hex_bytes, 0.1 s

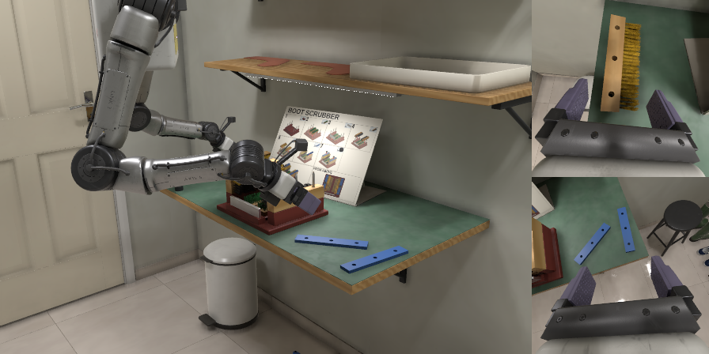R 70 432 1146, 68 64 35, 46 0 -89, 87. L -137 567 2046, 59 65 48, 58 8 -81, 92. Base. Camera 638, -1 31 95, 100 3 0

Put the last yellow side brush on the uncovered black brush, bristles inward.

80080080080080080013C7CE80487B8148097FB063800800800
